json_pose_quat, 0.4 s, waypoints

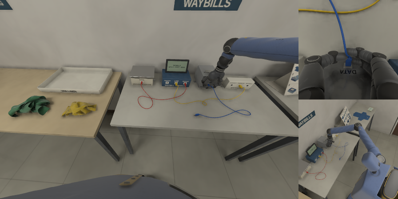R 930 -335 36, 8 1 -100, -14 99 0, 0, tips 0 -13 156, 15 1 155, -15 18 159. Base. Camera 135 12 638, 66 16 -73, 22 -97 -1
{"arm": {"position": [0.930, -0.335, 0.036], "rotation": [0.039, -0.068, 0.997, 0.001], "gripper": 0.000, "thumb": [0.000, -0.013, 0.156], "index": [0.015, 0.001, 0.155], "middle": [-0.015, 0.018, 0.159]}, "base": [0.000, 0.000, 0.000]}

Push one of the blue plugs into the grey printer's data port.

{"arm": {"position": [0.933, -0.335, 0.037], "rotation": [0.038, -0.068, 0.997, 0.001], "thumb": [0.000, 0.004, 0.146], "index": [0.015, -0.007, 0.151], "middle": [-0.015, -0.002, 0.150]}}
